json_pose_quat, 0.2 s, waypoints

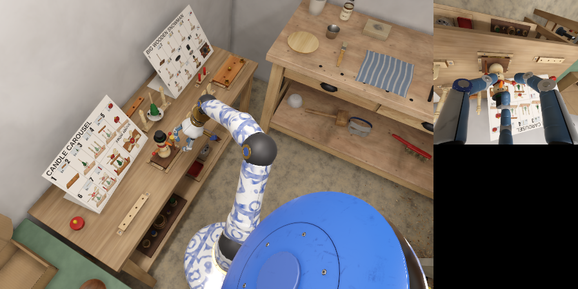R 440 -278 202, 33 26 -91, 29 89 36, 35, tips 0 -25 147, 22 13 147, -22 13 147. Base. Camera 5 232 1281, 25 -45 -86, -87 -48 0
{"arm": {"position": [0.440, -0.278, 0.202], "rotation": [0.141, 0.176, 0.961, 0.162], "gripper": 0.035, "thumb": [0.000, -0.025, 0.147], "index": [0.022, 0.013, 0.147], "middle": [-0.022, 0.013, 0.147]}, "base": [0.000, 0.000, 0.000]}

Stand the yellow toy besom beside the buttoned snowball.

{"done": true}
